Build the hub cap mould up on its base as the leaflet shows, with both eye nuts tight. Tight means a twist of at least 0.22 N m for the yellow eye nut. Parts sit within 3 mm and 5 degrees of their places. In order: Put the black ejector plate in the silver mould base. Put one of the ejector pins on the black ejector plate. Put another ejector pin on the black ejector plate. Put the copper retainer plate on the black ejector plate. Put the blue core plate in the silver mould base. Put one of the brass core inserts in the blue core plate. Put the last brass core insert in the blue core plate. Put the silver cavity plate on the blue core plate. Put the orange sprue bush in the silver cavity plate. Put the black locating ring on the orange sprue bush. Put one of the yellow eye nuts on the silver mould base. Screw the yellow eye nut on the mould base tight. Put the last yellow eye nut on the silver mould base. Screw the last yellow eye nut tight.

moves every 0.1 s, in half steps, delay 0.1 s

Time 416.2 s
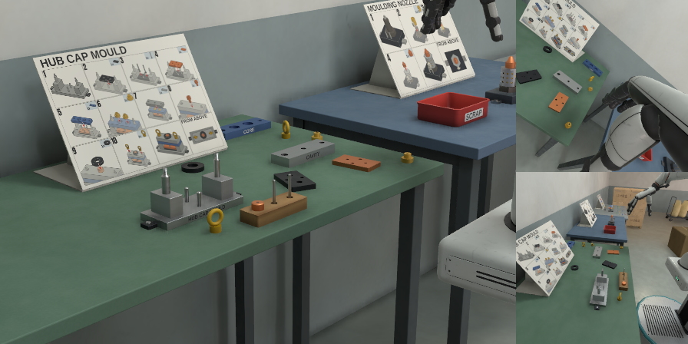C518 R608571708501600500425501566136t521485675i530648677m506649678r482650673l460647646e626504588

hold
Ri499500500m500498500
Ri497500500m500473498r500485502l500497502
Ri494500500m501437479r501441491l502469509
Ri493500499m502422446r502416458l509424494
Rm503443438r503428424l511413455
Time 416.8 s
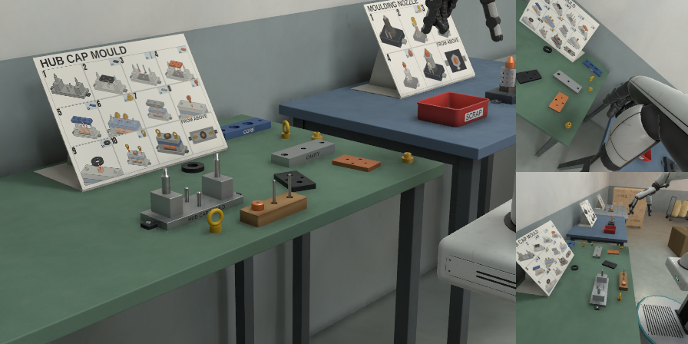C518 R608572708501600500425501567119t521485675i525648677m506602667r483610671l461628653e626504588

Rm502475455r501466433l506444432
Rm501495482r501493463l502483451
R500500500m500498491r501500491l501500480
Ri499501500m500500494r501500497l501501493
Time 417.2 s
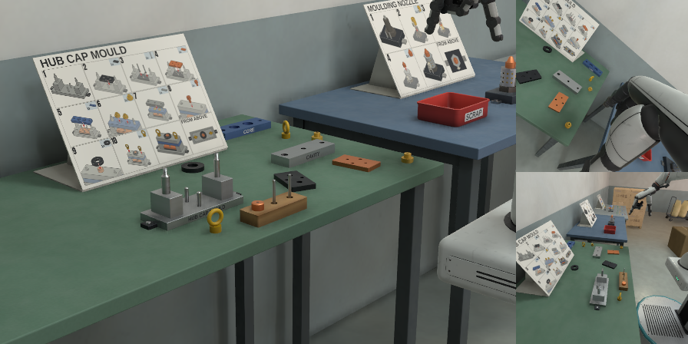C518 R609571708501600500425501567097t521484675i522643678m509562611r485557596l469554591e626504587

R494504498500498500500t500506501i499496500
R486510495500496500500t500511501i500490500
R469522491500492500500t500513501i500488500
R453536486500488500500t500513500i500489500
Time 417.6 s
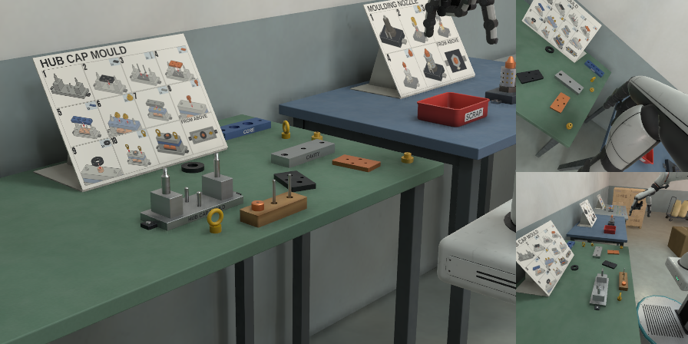C518 R606573708501600500424501565085t522493676i521635678m509562606r486557594l470555585e626504587

R436550481500482500500t500513500i500488500
R423556478502476501500t500513500i500488500
R419560477504472501500t500513500i500489500
R419562477503470502500t500512500i500488496
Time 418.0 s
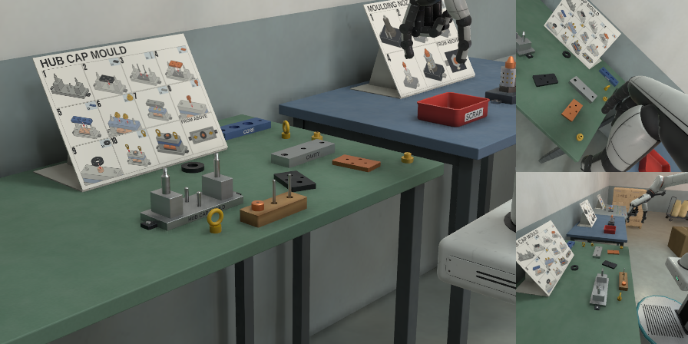C518 R592585704502600500415501552061t522509677i521621678m509562606r486557594l470555585e627504588

R420562476502468501500t500510499i500488490
R422560477502468501500t500509494i500491489
R419560477502466504500t500510487i500496491
R419562477502464504500t501509486i501498494
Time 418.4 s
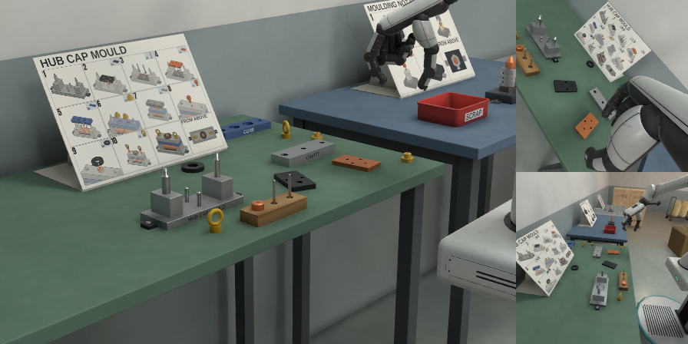C518 R574598698502600502405501530040t522522673i522606668m509562606r486557594l470555585e627503595

R419564477502464504500t501505501i500496502m500500498r500500499l500501498
R420562476502466504500t501505500i502488492m500500499r500501500l500500499
R422560477502466504500t501506491i501495492
R419562477502466504500t500499493i500503495m500500501r500500501l501500501
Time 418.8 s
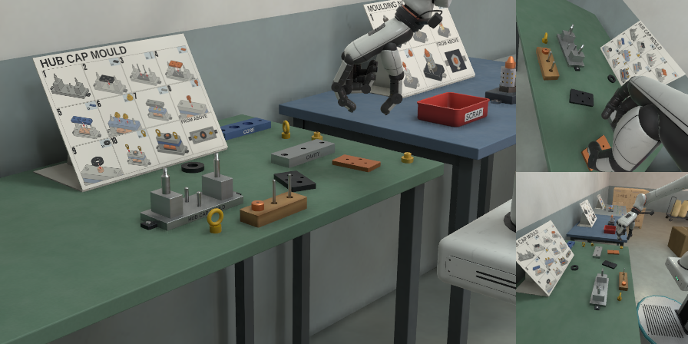C518 R556612693501600503400501503027t523531667i523597662m509562605r486557593l469555584e622504606

R420560479502468504500
R419562477502468504500t499495500
R420560479502470504500
R423558478501474506500
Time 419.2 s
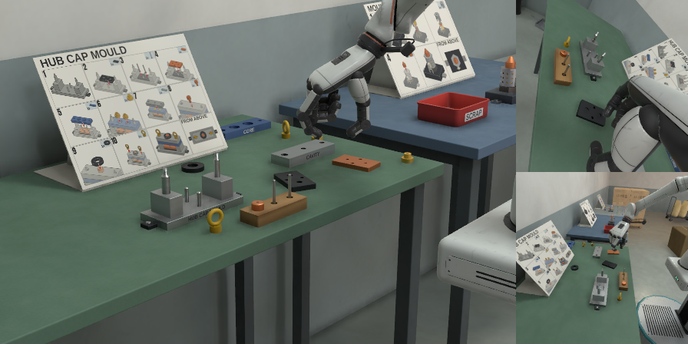C518 R538626688500600504402500478033t523529660i522604660m509562606r486557594l470556585e614508619

R430554479501478506500
R442544483502484504500
R459530488502488504500
R475516493
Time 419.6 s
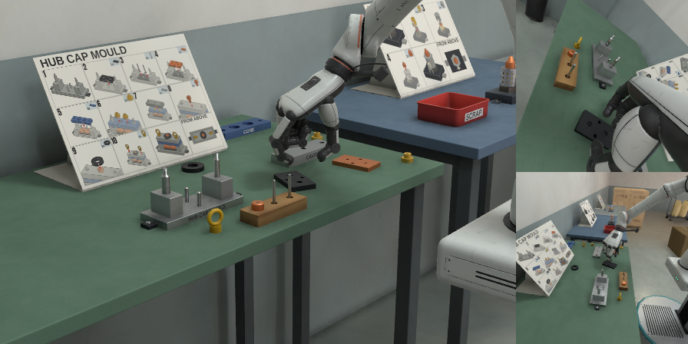C518 R523638684498600504407500463032t523529659i522604660m509562606r486557594l470556585e603514628

R488506499500498503500
hold
R501500498
hold
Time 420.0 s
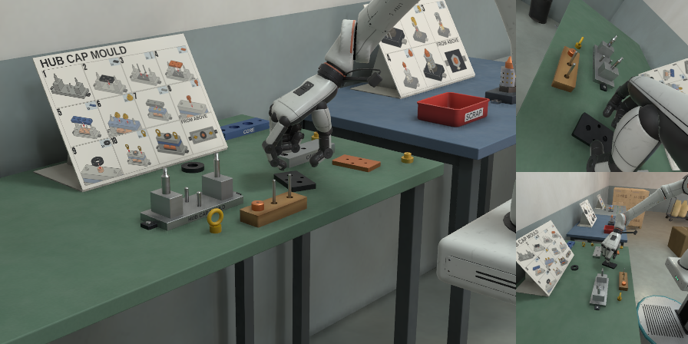C518 R521639683497600504408499461032t523529659i522604660m509562606r486557594l470556585e601516630

hold
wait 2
R503496500
hold
hold
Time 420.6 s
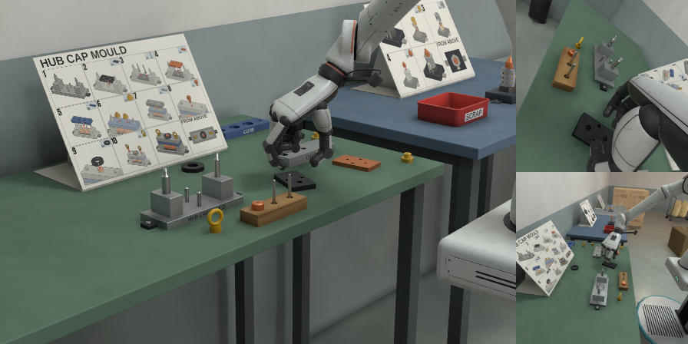C518 R521639683497600504408498461032t523529659i522604660m509562606r486557594l470556585e601516630

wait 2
R501500498
R501504498
R501506498
R500508497
R500508497502498501500
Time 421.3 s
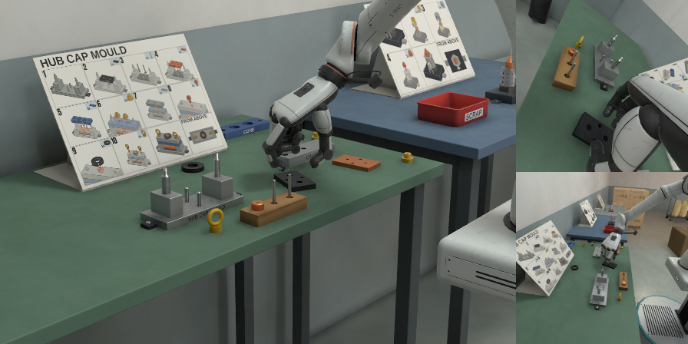C518 R521640683497600504408498461032t523529659i522604660m509562606r486557594l470556585e600516631

R501508498
R501508498
R501508498
R501508498
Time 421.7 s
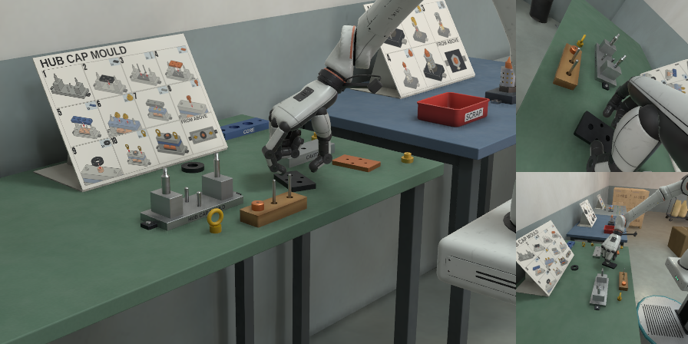C518 R520643683496600504408498460033t523529659i522604660m509562606r486557594l470556585e600517631

R501508498
R503508500
R503508500
R503508500
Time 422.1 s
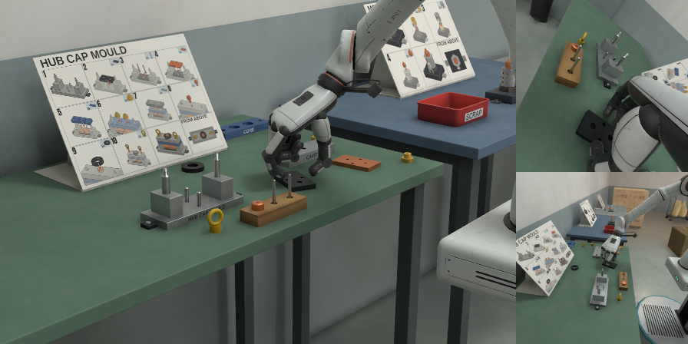C518 R520645683496600504408498460033t523529659i522604660m509562606r486557594l470556585e599517632

R501508498
R501508498
R501508498
R501508498
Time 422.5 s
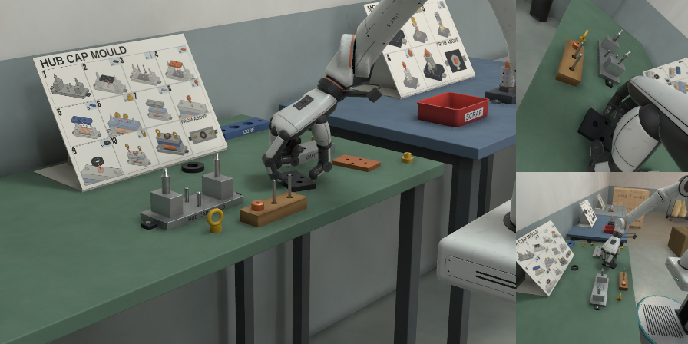C518 R520647683496600504408498460033t523529659i522604660m509562606r486557594l470556585e598518633

R501508498
R503508500
R501498498
R503498500i500498501
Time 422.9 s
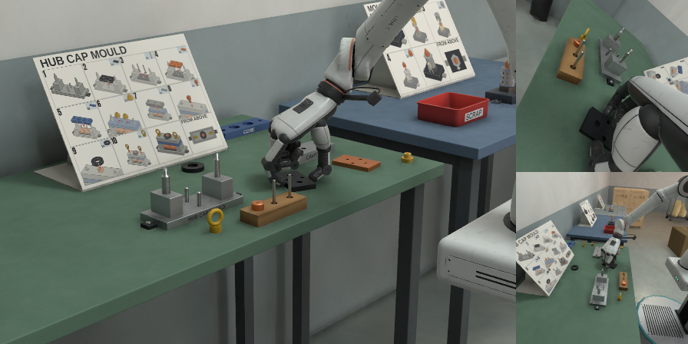C518 R520649683496600504408498460033t523529659i522605661m509562606r486557594l470556585e598519634

R503498500
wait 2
Ri500498499
Rt500501499i500498500
R503498500t500503498i500499500
R503496500t500508498i501492498m500500498r500500498l500500498
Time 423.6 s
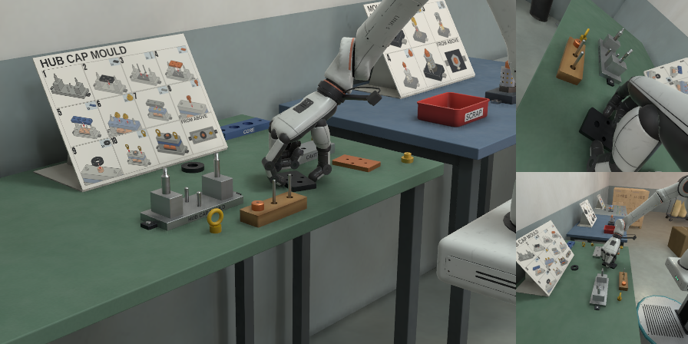C518 R520648683496600504408498460032t523529659i522604661m509562606r486557594l470556585e598519634

Rt501514497i502485496m500499495r500500496l500500496
Rt501517496i503480494r500500496l501500496
Rm500500495r500500496l501501496
Rt501513497i502486496m501500495r500500496l501501496
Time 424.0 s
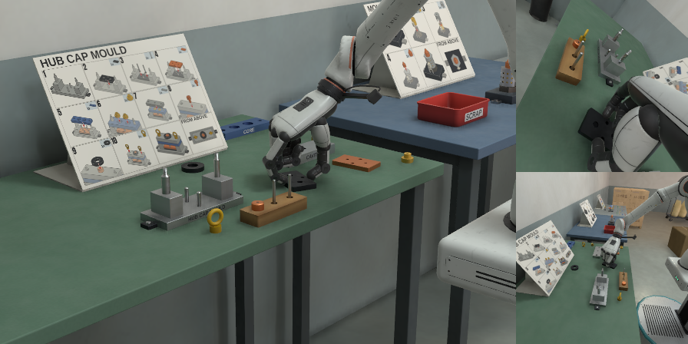C518 R520647683496600504408498460026t522533658i523601660m509561601r486557590l470556581e598518634

R503502500r500500496
Rt501514496m500500496r500501496l501501497
R503498500m500500496r500501496l500501497
R503494500t501515496i502485495m500500496r500501496l500501497
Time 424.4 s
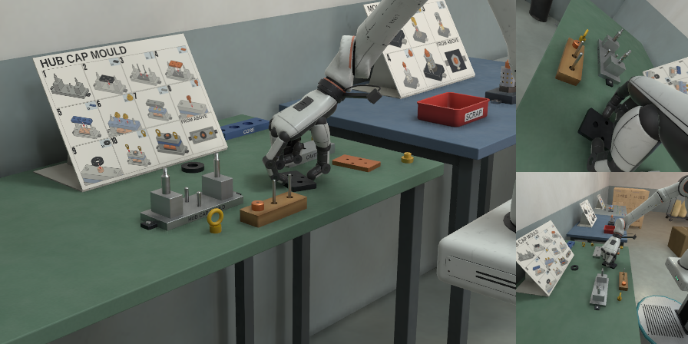C518 R520647683496600504408498460027t523533658i523601661m509561596r486557585l470557577e598518634

R501488498t502516495i503484494m500501496r500501496l500501497
R501482498
R501474498t501516494m500501497r499502498l500501498
R501472498m500502498
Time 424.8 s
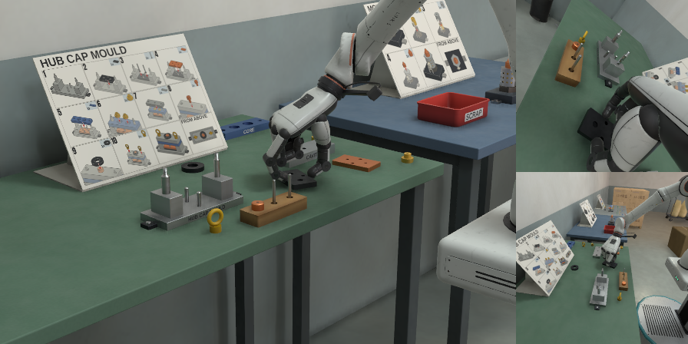C518 R520645683496600504408498460027t524533659i523601661m509562591r486558581l470558573e599518633

R501470498
R501466498r500502499
R503472500
hold
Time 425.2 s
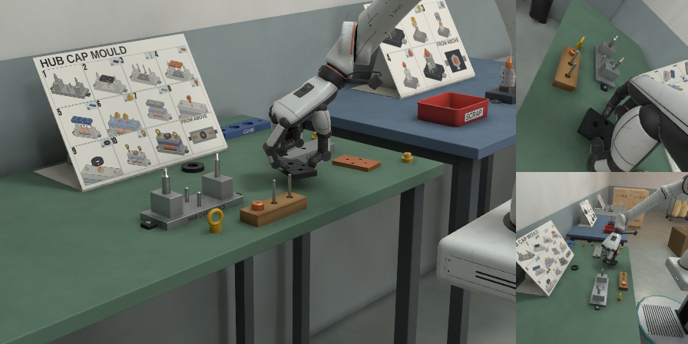C518 R520639683496600505408498460028t523533658i523601661m509564589r486560580l469559572e601516630

hold
hold
R500494497
R496484495500504500500
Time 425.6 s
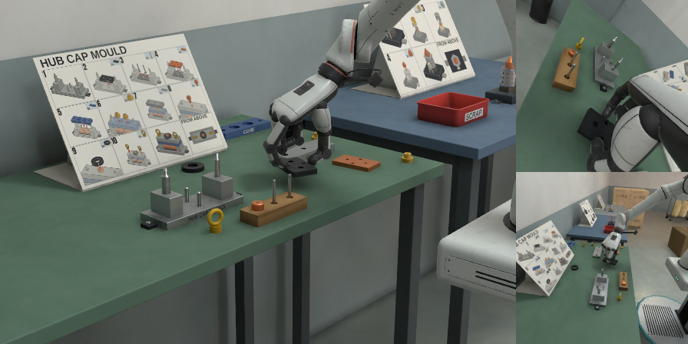C518 R521639683496600504408498460028t523533658i523601661m509564589r486561580l469559572e601516630

R489472491500508500500
R470460477502514501500
R449450461500522503500
R433442446500532503500
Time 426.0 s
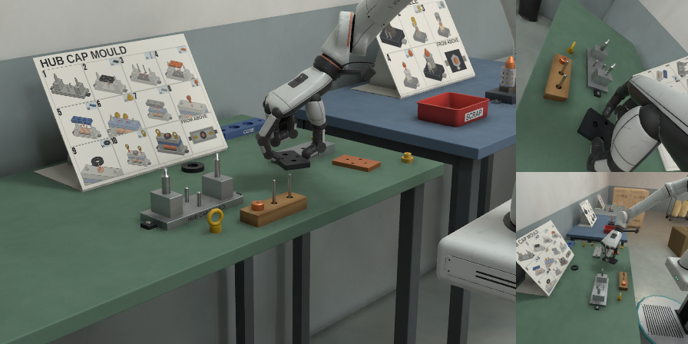C518 R516633680496600504405498468028t523533658i523601661m509564589r486561580l469559572e602514626

R425440440502538501500
R426444442502538501500
R434450448500536503500
R443458456500534503500
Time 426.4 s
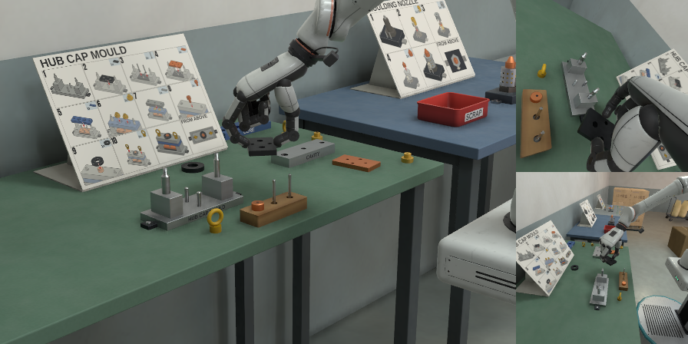C518 R500622667498600505400498496028t523533658i523601661m509564589r486561580l469559572e604509614

R451462459502530501500
R454466464503528502500
R459470468503526502500
R462474468502524501500
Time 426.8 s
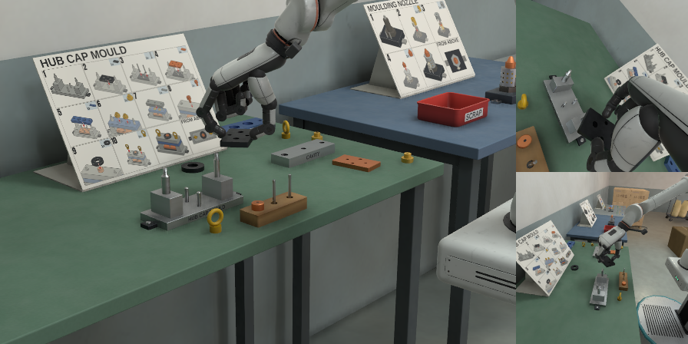C518 R489615659499600506402498519028t523533658i523601661m509564589r486561580l469559572e604508607

R461474469500522503500
R459478468500522503500
R457480467502524501500
R454490464503526500500
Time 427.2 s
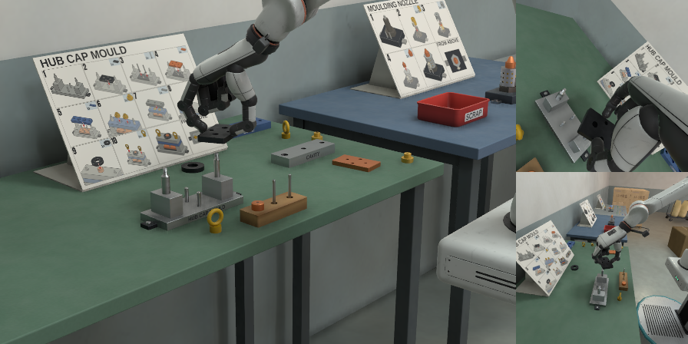C518 R479611652499600506407497536028t523533658i523601661m509564589r486561580l469559572e602508604

R451502462502528501500
R454524464502528501500
R467554474503530502500
R479576484503530502500
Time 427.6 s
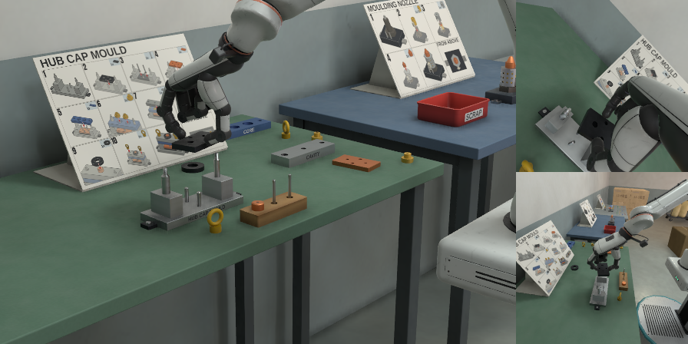C518 R469615644500600507417496555028t523533658i523601661m509564589r486561580l469559572e593511603

R492578491502526501500
R500562497502520501500
R503542500502512501500
R504522501502506501500
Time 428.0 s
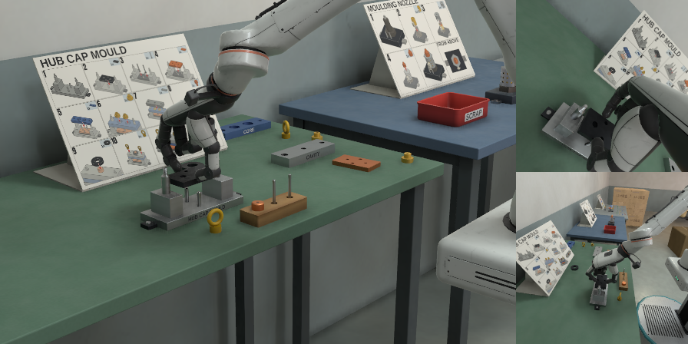C518 R466631642501600508428495569028t523533658i523601661m509564589r486561580l469559572e583516602

R504506501
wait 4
R504496501
hold
hold
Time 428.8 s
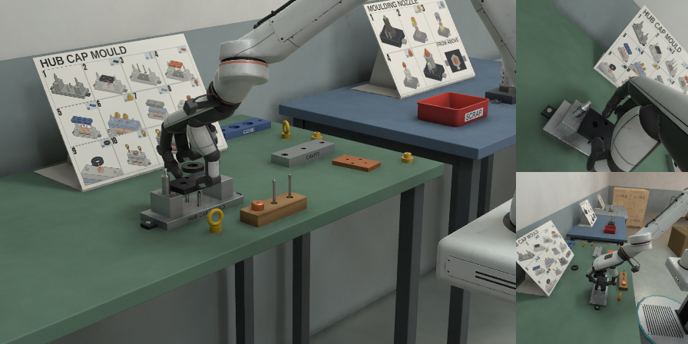C518 R467633643501600508429495570028t523533658i523601661m509564589r486561580l469559572e581517602

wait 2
R504496501500502500500
R504498501
R503502500
R502504501
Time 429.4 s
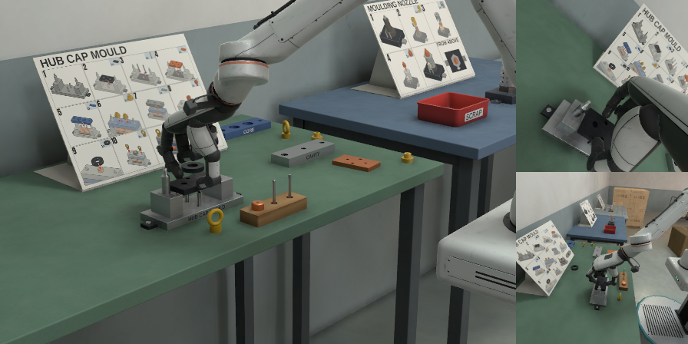C518 R467633643501600508429495571028t523533658i523601661m509564589r486561580l469559572e581517602

R502502501
R500500503
R500500503
R500500503
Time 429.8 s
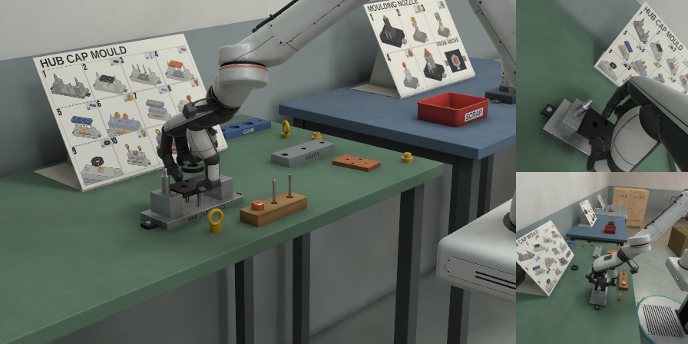C518 R466635643501600508429495571028t523533658i523601661m509564589r486561580l469559572e580517602

R502498501t502516494i502484494
R502500501500500500500
R503502500
R504506501
